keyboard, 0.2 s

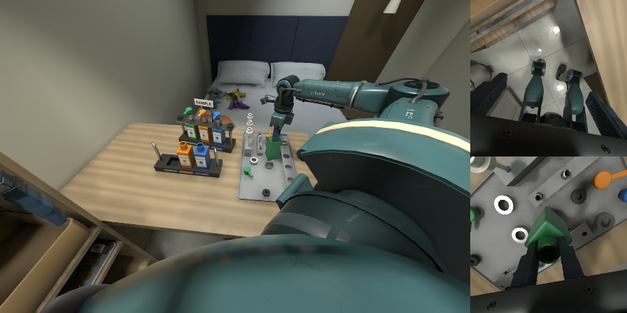R 177 414 542, -1 100 1, 49 0 87, 27. L -295 215 55, 0 100 0, 71 0 71, 110. Base. Head -45 45. Camera 545, 0 71 71, 100 0 0

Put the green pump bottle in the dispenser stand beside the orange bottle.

R> r5 x3
